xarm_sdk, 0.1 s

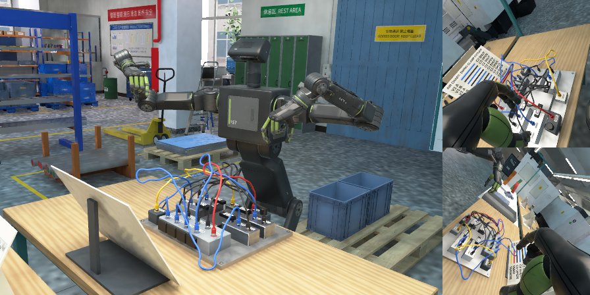R 454 -254 432, 16 31 -94, 22 91 34, 48, tips 14 3 124, 15 90 125, 6 43 75, -10 40 66, -21 39 59. L 363 333 333, -6 -9 -99, -68 73 -3, 50, tips 15 -14 124, 24 -80 126, 7 -80 126, -10 -40 66, -21 -39 60. Base. Camera 1553 1011 612, -77 -60 -23, -62 79 3
right.set_servo_cartesian([453.6, -254.4, 431.8, 160.0, 4.5, 164.9])
right.set_gripper_position(428)
right.move_thumb(14.5, 3.3, 124.4)
right.move_index(15.2, 89.8, 125.4)
right.move_middle(6.5, 43.4, 74.5)
right.move_ring(-9.7, 40.0, 66.1)
right.move_little(-21.3, 38.8, 59.2)
left.set_servo_cartesian([362.6, 333.0, 332.9, -178.5, -5.8, -137.4])
left.set_gripper_position(445)
left.move_thumb(14.6, -14.3, 124.3)
left.move_index(23.5, -79.6, 125.7)
left.move_middle(6.5, -79.6, 125.8)
left.move_ring(-10.3, -40.0, 65.6)
left.move_little(-21.3, -38.9, 59.6)
base.move(0.0, 0.0, 0.0)

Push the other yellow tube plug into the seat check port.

right.set_servo_cartesian([453.8, -254.1, 431.7, 160.0, 4.4, 164.9])
right.move_thumb(14.5, 3.2, 124.4)
right.move_index(14.7, 89.5, 124.9)
right.move_middle(6.1, 43.5, 74.0)
right.move_ring(-9.8, 40.0, 66.0)
right.move_little(-20.7, 38.9, 58.8)
left.set_servo_cartesian([374.4, 362.3, 347.4, -179.6, -5.6, -138.2])
left.set_gripper_position(447)
left.move_thumb(14.7, -14.1, 124.3)
left.move_index(23.5, -79.7, 125.7)
left.move_ring(-10.3, -40.0, 65.7)
left.move_little(-21.4, -38.6, 60.0)
base.move(-0.1, 0.0, 0.0)
